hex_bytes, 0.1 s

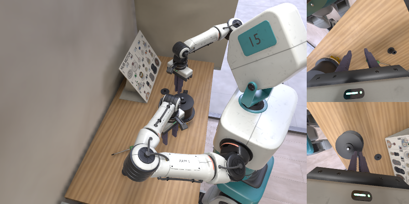R 103 842 821, 0 100 1, -68 0 73, 8. L 45 891 548, 0 100 0, -74 0 -67, 52. Base. Camera 1052, -3 75 66, 100 4 0

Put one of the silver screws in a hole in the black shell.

9037A48187FB8048A1FEF80080080080080080098C800800800
